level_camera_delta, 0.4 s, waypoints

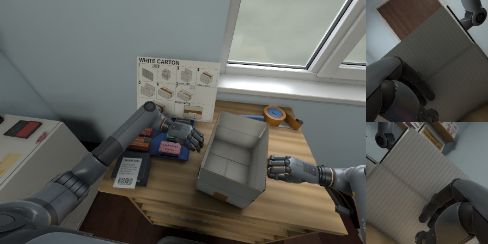R 315 542 234, -58 77 25, -72 -63 29, 13, tips 17 32 124, 25 62 125, 6 62 124, -14 62 121. L 51 542 342, 58 78 -24, -72 63 29, 13, tips 17 -32 124, 25 -62 125, 6 -62 125, -14 -62 121. Base. Camera 619, 0 74 67, 100 0 0

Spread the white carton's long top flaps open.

R496381503489500473501t500500500i500500500m500500501r500500500 L507382503511501527501t500500500i500500500m500500500r500499500
